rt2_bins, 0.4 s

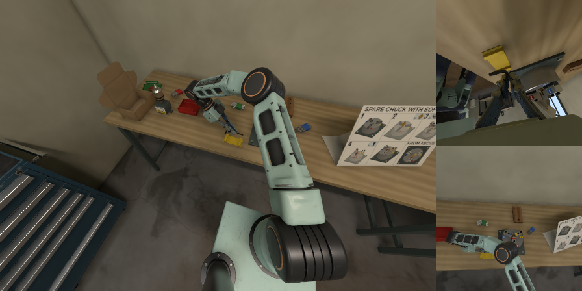R 478 229 912, -2 -71 -71, 99 -10 7, 6. Base. Camera -13 156 1516, 52 17 -84, 31 -95 0

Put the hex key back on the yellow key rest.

0 128 128 113 127 136 135 255 128 128 128
